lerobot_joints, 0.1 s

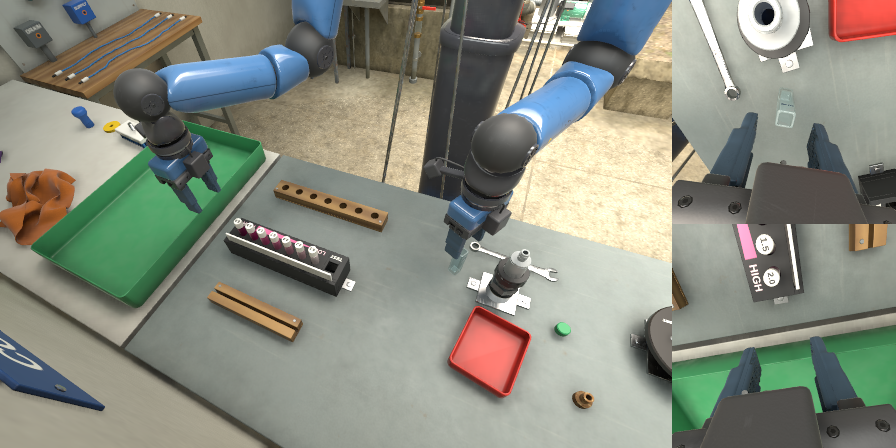R joints 17 14 92 0 -106 -112, 501 -346 147, 0 0 -100, 100 8 0, 50. L joints -16 -13 115 0 -102 83, 342 142 104, 0 0 -100, 92 -39 0, 50. Torso joints 815. Base. Camera 732 153 624, -48 -37 -79, -51 86 -9
{"right_j1.pos": 17.2, "right_j2.pos": 14.2, "right_j3.pos": 92.1, "right_j4.pos": 0.0, "right_j5.pos": -106.0, "right_j6.pos": -111.8, "right_grip.pos": 53, "left_j1.pos": -15.7, "left_j2.pos": -13.3, "left_j3.pos": 115.3, "left_j4.pos": -0.1, "left_j5.pos": -101.7, "left_j6.pos": 82.6, "left_grip.pos": 54, "t1.pos": 815.3, "forward.pos": 0.0, "left.pos": 0.0, "turn_left.pos": 0.0}

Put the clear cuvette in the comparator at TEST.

{"right_j1.pos": 17.2, "right_j2.pos": 14.2, "right_j3.pos": 92.1, "right_j4.pos": 0.0, "right_j5.pos": -106.1, "right_j6.pos": -111.8, "right_grip.pos": 53, "left_j1.pos": -15.2, "left_j2.pos": -13.3, "left_j3.pos": 112.4, "left_j4.pos": 0.0, "left_j5.pos": -98.7, "left_j6.pos": 81.5, "left_grip.pos": 54, "t1.pos": 815.3, "forward.pos": 0.1, "left.pos": 0.0, "turn_left.pos": 0.0}
